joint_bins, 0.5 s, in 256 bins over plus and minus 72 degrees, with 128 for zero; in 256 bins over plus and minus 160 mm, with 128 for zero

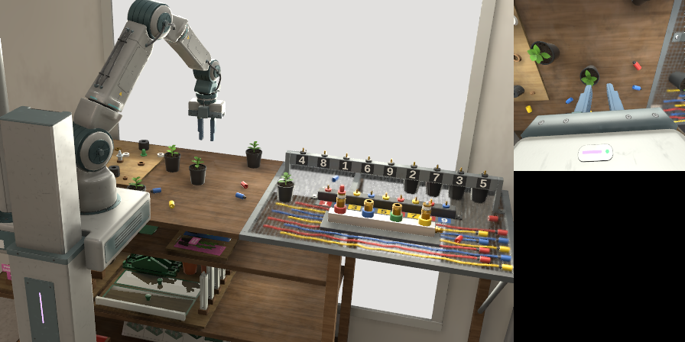R joints 26 33 11 99 -9 49 -14, 555 -160 165, -1 -1 -100, 5 -100 1, 27. Torso joints 595. Base. Camera -1418 -854 962, 89 23 -40, 27 -96 3

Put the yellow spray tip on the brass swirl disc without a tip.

106 132 129 122 127 130 150 63 128 128 128 128
